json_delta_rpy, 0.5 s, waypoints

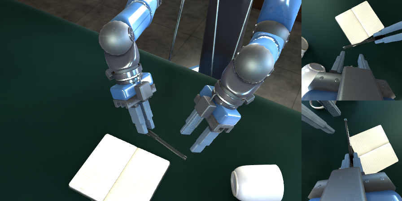R 620 61 833, 24 47 -85, 97 -20 17, 13. L 604 180 849, 43 -30 -85, -62 -79 -3, 44. Camera 1033 323 1491, -56 -34 -75, -51 86 0

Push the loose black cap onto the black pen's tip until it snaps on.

{"right": {"position": {"x": 39.6, "y": -35.6, "z": -6.9}, "rotation": {"roll": 1.0, "pitch": 4.3, "yaw": -21.6}, "grip": 0.07}, "left": {"position": {"x": 54.0, "y": -16.7, "z": -14.4}, "rotation": {"roll": -4.9, "pitch": 4.7, "yaw": 18.9}}}
